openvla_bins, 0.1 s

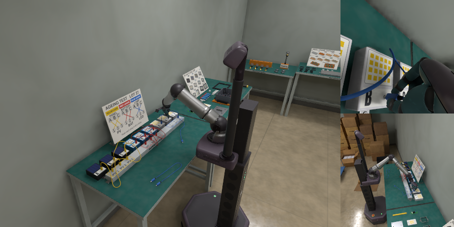R -22 20 2017, 35 73 58, -47 -40 79, 1, tips 16 34 125, 16 57 126, 7 45 64, -10 42 58, -22 41 53. Base. Camera 1040, 0 -88 -47

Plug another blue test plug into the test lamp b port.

128 128 128 128 128 128 0 127 128 128 128 128 128 128 128 129 128 128 128 128 128 128 128 128 128
